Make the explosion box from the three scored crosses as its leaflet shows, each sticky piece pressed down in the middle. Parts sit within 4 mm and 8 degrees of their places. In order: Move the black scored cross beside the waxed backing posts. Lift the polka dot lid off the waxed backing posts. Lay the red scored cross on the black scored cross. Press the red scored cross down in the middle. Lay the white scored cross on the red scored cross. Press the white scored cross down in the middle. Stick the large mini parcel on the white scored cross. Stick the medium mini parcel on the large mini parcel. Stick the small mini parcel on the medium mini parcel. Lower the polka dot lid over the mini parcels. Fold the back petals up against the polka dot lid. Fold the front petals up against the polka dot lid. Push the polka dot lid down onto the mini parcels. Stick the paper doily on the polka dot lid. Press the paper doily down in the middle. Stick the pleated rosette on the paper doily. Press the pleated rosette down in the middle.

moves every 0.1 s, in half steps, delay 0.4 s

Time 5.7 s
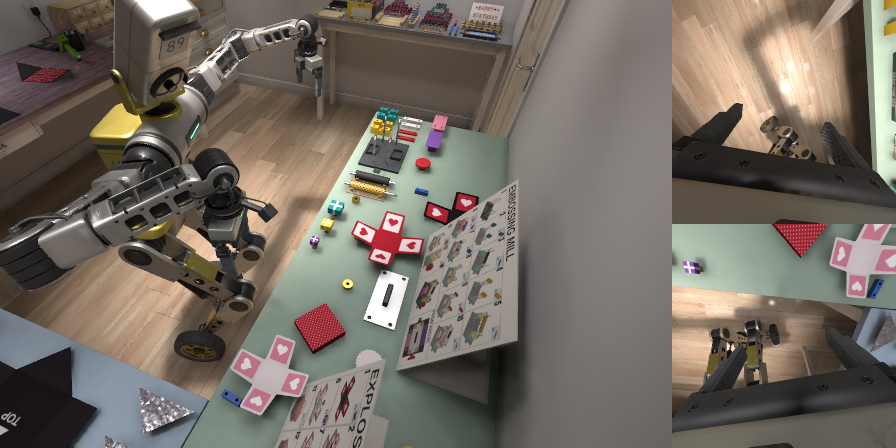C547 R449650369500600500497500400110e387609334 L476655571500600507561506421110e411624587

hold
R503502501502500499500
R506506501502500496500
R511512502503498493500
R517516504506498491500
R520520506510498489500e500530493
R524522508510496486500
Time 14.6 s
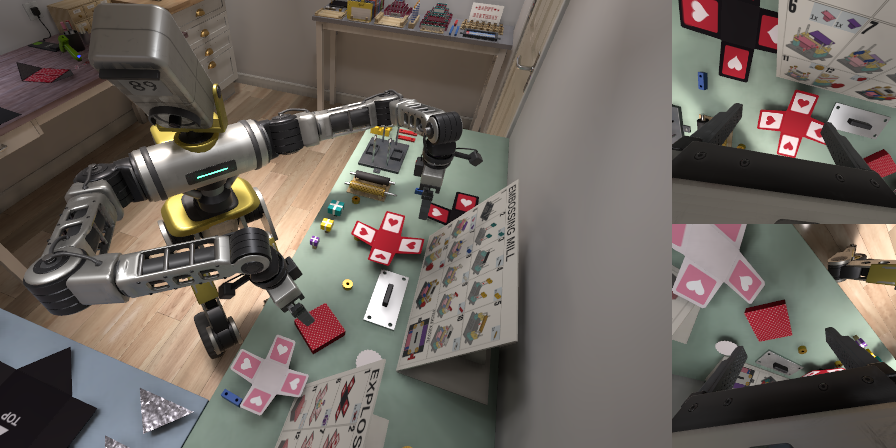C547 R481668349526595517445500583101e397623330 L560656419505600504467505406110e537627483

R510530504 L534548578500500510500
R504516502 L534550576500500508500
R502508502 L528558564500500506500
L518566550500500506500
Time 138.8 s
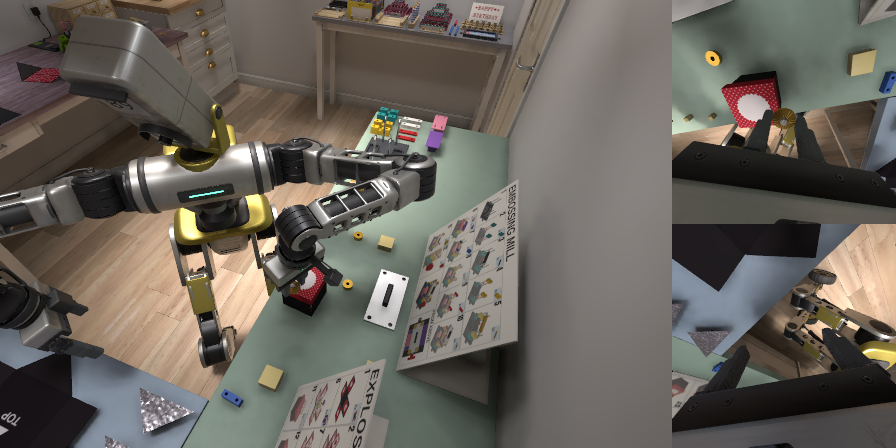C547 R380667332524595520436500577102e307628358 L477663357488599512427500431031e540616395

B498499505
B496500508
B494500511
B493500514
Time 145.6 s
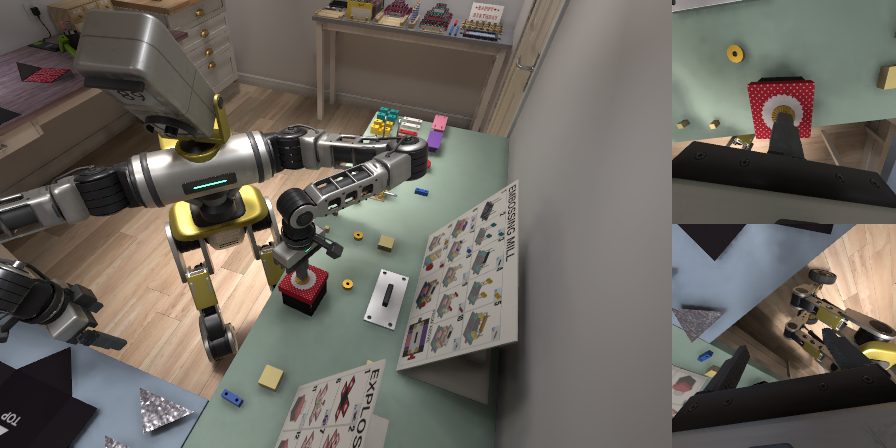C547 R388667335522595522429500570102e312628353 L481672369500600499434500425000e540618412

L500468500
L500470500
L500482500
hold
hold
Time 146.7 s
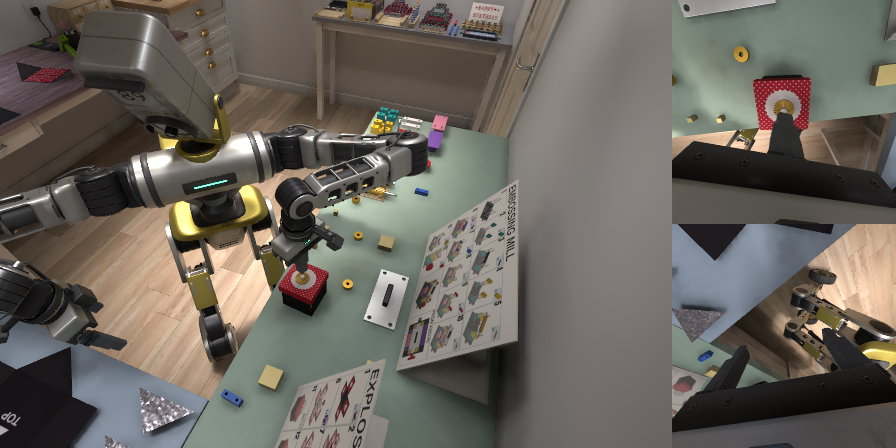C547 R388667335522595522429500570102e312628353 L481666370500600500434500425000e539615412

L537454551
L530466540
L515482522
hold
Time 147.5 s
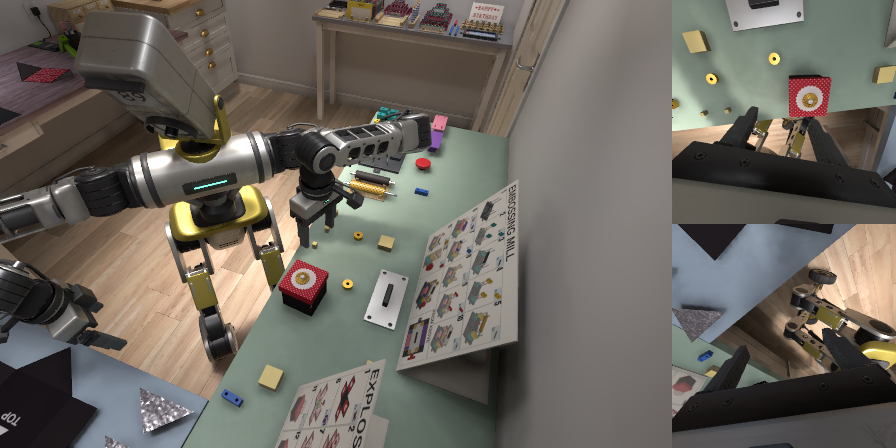C547 R388667335522595522429500570102e312628353 L490649382499600499434499425070e543612428

hold
hold
hold
hold
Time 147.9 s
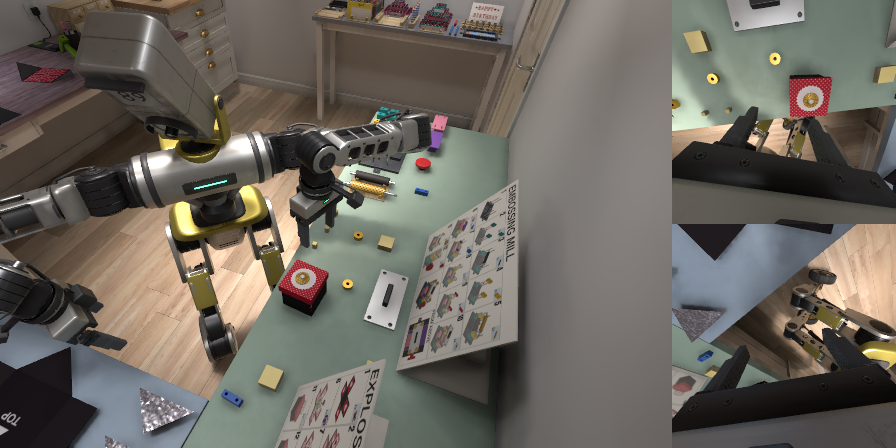C547 R388667335522595522429500570102e312628353 L490649382499600500434499425070e543612428

hold
hold
hold
hold
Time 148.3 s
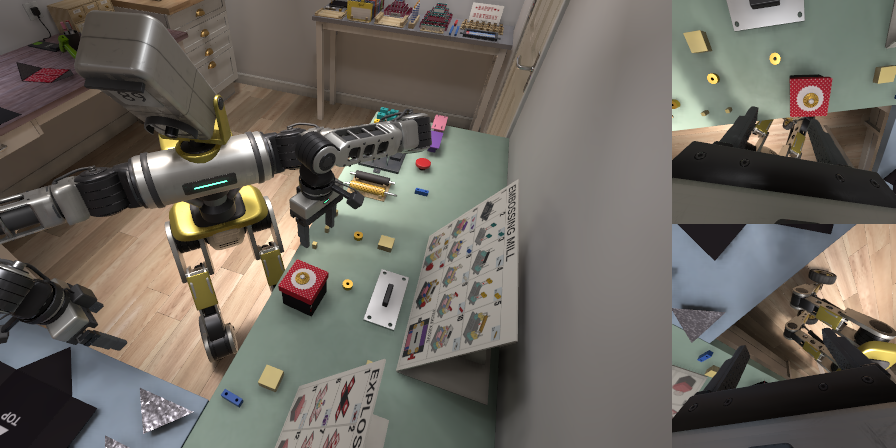C547 R388667335522595522429500570102e312628353 L490649382499600500434499425070e543612428

hold
hold
hold
hold
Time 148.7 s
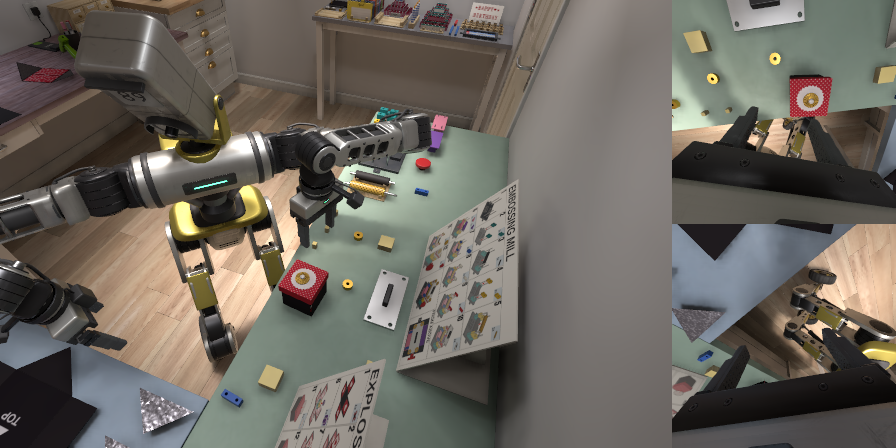C547 R388667335522595522429500570102e312628353 L490649382499600500434499425070e543612428

done
